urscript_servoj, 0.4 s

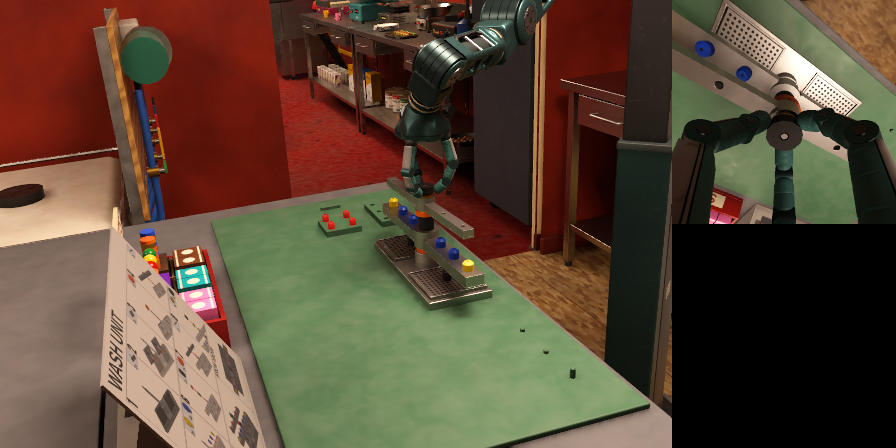R joints -86 61 29 -36 -110 -64, 176 534 1064, 0 0 -100, -81 59 0, 30, tips 0 -23 152, 20 11 152, -20 12 153. Torso joints 830. Base. Camera -399 1629 1487, 54 -76 -37, -83 -55 -9
servoj([-1.5051, 1.0685, 0.4977, -0.6208, -1.9163, -1.1205])
rq_move(204)
set_thumb([0.000, -0.023, 0.152])
set_index([0.020, 0.011, 0.152])
set_middle([-0.020, 0.012, 0.153])
set_torso([0.830])
set_base([0.000, 0.000, 0.0000])

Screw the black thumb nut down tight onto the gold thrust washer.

servoj([-1.5242, 0.8721, 0.9201, -0.7204, -1.8246, -1.6076])
rq_move(188)
set_thumb([0.000, -0.029, 0.152])
set_index([0.025, 0.015, 0.152])
set_middle([-0.025, 0.015, 0.152])
set_base([0.000, 0.000, 0.0003])
